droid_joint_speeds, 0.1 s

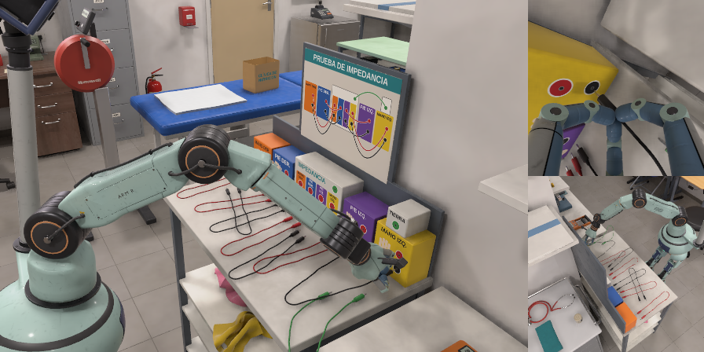R joints 32 49 73 -115 -31 -85, 666 -313 903, 66 6 -75, -75 -3 -66, 3, tips 0 -10 130, 9 3 133, -8 2 133. Torso joints 258. Camera -59 -963 1677, 44 77 -47, 87 -49 1

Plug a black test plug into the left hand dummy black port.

[-0.08, 0.00, 0.03, 0.11, 0.18, -0.06, 1.00, 0.000, 0.000, 0.000, 0.000, 0.000, 0.000, 0.000, 0.000, 0.000, 0.000]
